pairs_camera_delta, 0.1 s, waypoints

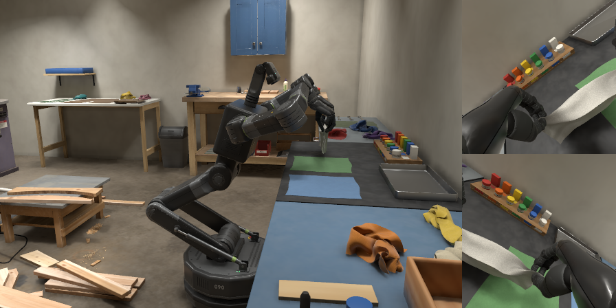R 416 -109 1731, 4 95 31, 97 3 -23, 0, tips 16 41 122, 24 56 125, 5 56 124, -10 43 56, -22 41 51. L 465 -155 1926, 0 98 19, -97 -4 23, 0, tips 16 -43 123, 23 -56 125, 7 -53 124, -10 -43 56, -22 -42 51. Base. Camera 459, -2 -97 -24

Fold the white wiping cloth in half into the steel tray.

R: position x=+0 y=+0 z=-1 rotation rx=+0.4 ry=-0.6 rz=+0.2 grip=-1 thumb thumb_x=+2 thumb_y=+19 thumb_z=-8 index index_x=-3 index_y=-9 index_z=-4 middle middle_x=+0 middle_y=-9 middle_z=-4 ring ring_x=+0 ring_y=+0 ring_z=+0 little little_x=+1 little_y=+0 little_z=+1 | L: position x=+0 y=+0 z=-1 rotation rx=-0.3 ry=+0.0 rz=-0.1 thumb thumb_x=+1 thumb_y=-17 thumb_z=-7 index index_x=-1 index_y=+9 index_z=-3 middle middle_x=-1 middle_y=+7 middle_z=-4 ring ring_x=+0 ring_y=+0 ring_z=+0 little little_x=+1 little_y=+1 little_z=+1 | base forward=+6 left=-59 turn_left=+0.2
